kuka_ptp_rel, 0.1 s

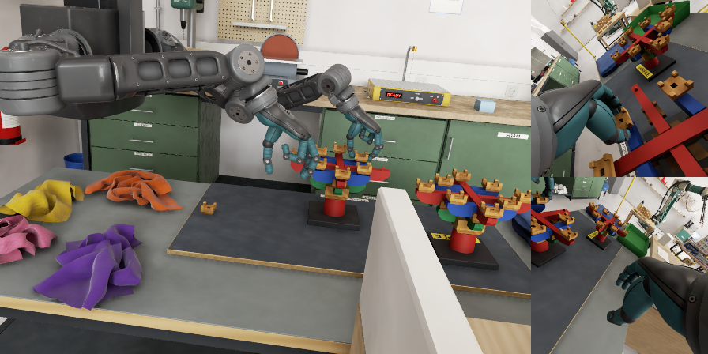R joints 92 58 -87 104 -110 64 -141, 600 -239 250, -1 0 -100, 98 21 -1, 54, tips 15 12 125, 24 81 126, 7 82 126, -10 40 66. L joints 58 13 -34 70 17 -86 32, 723 171 187, -2 4 -100, -99 -15 2, 33, tips 15 -21 124, 24 -69 125, 7 -69 125, -10 -43 55. Torso joints 337. Base. Camera 783 -1106 549, -24 91 -34, 96 28 7

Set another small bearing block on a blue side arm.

R: GRIP(54.8)
L: PTP_REL {A1 0.25, A2 -0.03, A3 0.07, A4 -0.02, A5 0.06, A6 -0.23, A7 -0.09}
L: GRIP(38.7)
L: SET_thumb({thumb_x 0.0, thumb_y 2.4, thumb_z 0.1})
L: SET_index({index_x 0.0, index_y -2.4, index_z 0.1})
L: SET_middle({middle_x 0.0, middle_y -2.4, middle_z 0.1})
